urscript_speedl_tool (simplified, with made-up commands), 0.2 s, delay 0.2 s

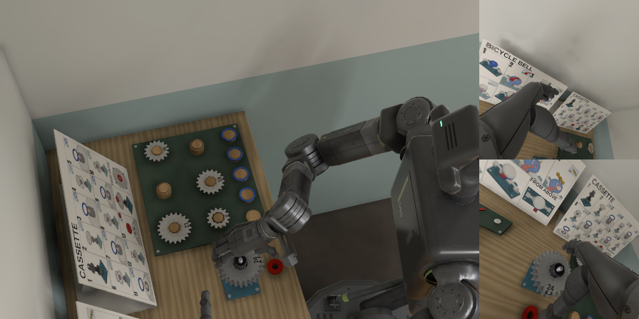R 39 1568 676, 4 100 0, -99 4 -14, 96, tips 15 -24 116, 21 118 117, 4 118 118, -12 119 114, -28 115 94. L -93 1288 443, -35 34 87, 79 -39 47, 96, tips 15 12 123, 21 -106 124, 4 -106 125, -13 -107 122, -28 -104 102. Base. Camera 1703, 1 85 52, 100 -1 0

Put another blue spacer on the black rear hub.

right: speedl(in_tool([0.000, -0.003, -0.026, 0.00, 0.00, 0.00]), a=5)
right: rq_move(0)
right: set_thumb([0.000, 0.000, 0.000])
right: set_index([0.000, 0.000, 0.000])
right: set_middle([0.000, 0.000, 0.000])
right: set_ring([0.000, 0.000, 0.000])
right: set_little([0.000, 0.000, 0.000])
left: speedl(in_tool([0.000, 0.000, 0.000, 0.00, 0.00, 0.00]), a=5)
left: rq_move(0)
left: set_thumb([0.000, 0.000, 0.000])
left: set_index([0.000, 0.000, 0.000])
left: set_middle([0.000, 0.000, 0.000])
left: set_ring([0.000, 0.000, 0.000])
left: set_little([0.000, 0.000, 0.000])
set_base([0.000, 0.000, 0.00])
